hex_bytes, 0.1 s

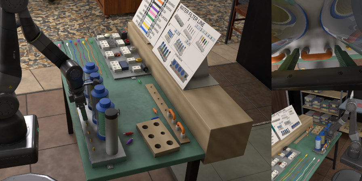R -219 905 1162, 14 99 4, 30 0 -95, 83. Base. Camera 957, 1 56 83, 100 -2 0

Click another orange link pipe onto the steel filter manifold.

8048027D68008008003F3800800800
